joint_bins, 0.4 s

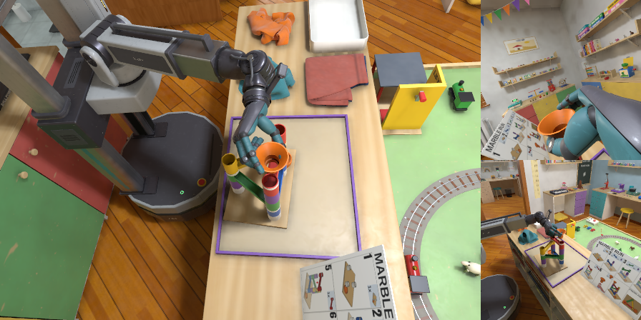R joints 30 101 116 -73 -67 135, 580 -515 1080, 49 -76 -43, -74 -62 26, 44, tips 15 17 122, 24 83 123, 6 70 122, -8 29 65, -17 31 57. Torso joints 515. Base. Camera 606 -832 1662, -13 48 -87, 99 3 -14

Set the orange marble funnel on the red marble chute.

133 123 128 123 136 135 80 128 128 128 128 128 128 128 128 128 128 128 128 128 128 128 128 128 128 128
